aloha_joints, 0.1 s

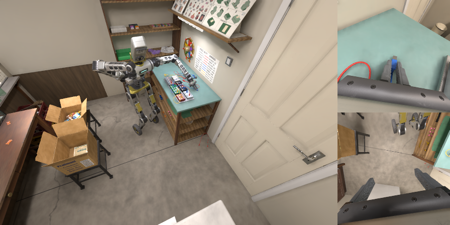R joints -16 135 39 99 -45 96 -147, 371 -283 1192, 0 0 -100, 0 100 0, 110. L joints 9 84 -41 85 -120 8 29, 471 558 817, 76 8 -64, 10 -99 0, 14. Torso joints 395. Base. Camera 1194 -724 1882, -47 49 -73, 71 71 2
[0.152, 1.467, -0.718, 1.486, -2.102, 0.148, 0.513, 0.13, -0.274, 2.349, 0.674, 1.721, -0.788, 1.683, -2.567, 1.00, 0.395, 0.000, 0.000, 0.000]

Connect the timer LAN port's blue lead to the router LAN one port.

[0.160, 1.488, -0.720, 1.504, -2.075, 0.160, 0.502, 0.00, -0.273, 2.348, 0.673, 1.722, -0.788, 1.683, -2.567, 1.00, 0.395, 0.000, 0.000, 0.000]
